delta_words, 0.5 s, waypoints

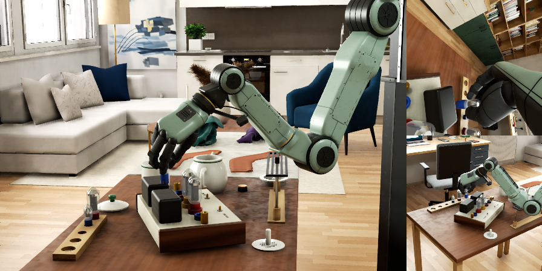R -98 348 1497, -40 86 32, -63 -1 -77, 15, tips 19 38 148, 31 71 150, 8 73 150, -13 52 67. Base. Camera 548, 0 18 98, 100 1 0

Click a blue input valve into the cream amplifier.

R right 81 down 12 near 7 cw 2 tipright 1 close 15t502520493i498489496m499491496r500500500 B500500500
